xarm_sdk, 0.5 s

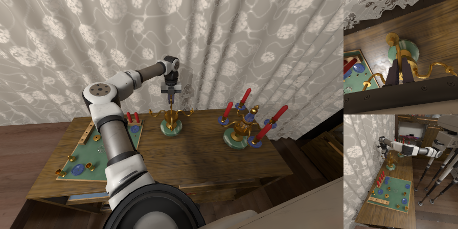R 790 -186 952, -8 3 -100, -27 -96 -1, 8. Base. Camera 246 -23 1444, 66 -20 -73, -29 -96 0
arm.set_servo_cartesian([790.5, -185.5, 952.0, -179.5, 5.2, -15.6])
arm.set_gripper_position(64)
base.move(0.0, 0.0, 0.0)

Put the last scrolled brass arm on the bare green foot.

arm.set_servo_cartesian([789.4, -185.1, 942.7, -179.5, 5.1, -16.0])
arm.set_gripper_position(3)
base.move(0.1, 0.0, 0.0)
